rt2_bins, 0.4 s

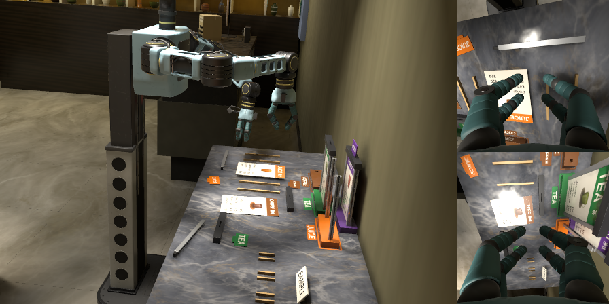R 507 -161 319, 4 0 -100, 100 -2 4, 20, tips 18 -18 131, 19 18 131, -19 18 131, -19 -18 131. L 339 277 117, -9 -18 -98, 7 98 -18, 29, tips 18 23 131, 19 -22 131, -19 -23 131, -19 23 131. Base. Camera 486 -1777 782, -10 94 -34, 99 12 5

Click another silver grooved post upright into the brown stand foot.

0 128 128 128 128 128 128 210 128 128 128 128 128 128 128 128 128 128 128 128 103 127 126 135 112 39 187 128 128 128 128 128 128 128 128 128 128 128 128 128 128 128
